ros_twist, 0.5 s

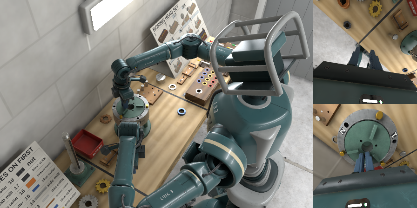R 527 25 160, 1 1 -100, -87 50 0, 6. L 313 270 199, 0 0 -100, 52 -85 0, 30. Base. Camera -70 725 1219, 35 -55 -76, -85 -53 0

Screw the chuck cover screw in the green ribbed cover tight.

right_twist: {linear: {x: 0.000, y: 0.001, z: 0.002}, angular: {x: 0.00, y: -0.01, z: -2.18}}
right_gripper: {position: 0.000}
left_twist: {linear: {x: 0.000, y: 0.000, z: 0.000}, angular: {x: 0.00, y: 0.00, z: 0.00}}
left_gripper: {position: 0.030}
cmd_vel: {linear: {x: 0.000, y: 0.000}, angular: {z: 0.000}}
